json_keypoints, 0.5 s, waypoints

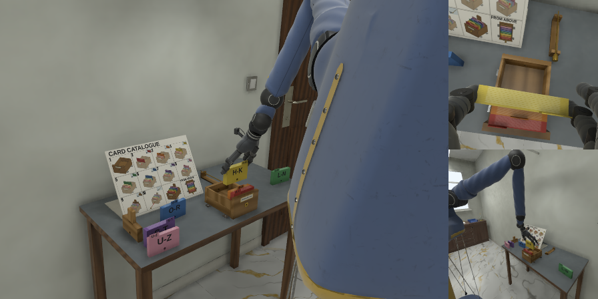R 329 -818 213, 37 -33 -87, -59 -80 5, 126, tips 0 -71 180, 15 84 178, -15 70 182. Base. Camera 256 607 788, 8 -94 -33, -99 -10 5
{"arm": {"points": [284.7, -778.9, 317.3, 371.7, -759.6, 208.8, 285.3, -876.9, 216.7], "thumb": [0.0, -71.2, 179.6], "index": [15.2, 84.4, 177.8], "middle": [-15.2, 69.9, 181.8]}, "base": [0.0, 0.0, 0.000]}

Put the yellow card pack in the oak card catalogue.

{"arm": {"points": [297.7, -766.8, 266.5, 369.6, -765.5, 150.1, 293.0, -869.1, 175.8], "thumb": [0.0, -56.1, 181.1], "index": [15.2, 84.8, 177.8], "middle": [-15.2, 49.9, 183.5]}, "base": [0.0, 0.1, 0.000]}
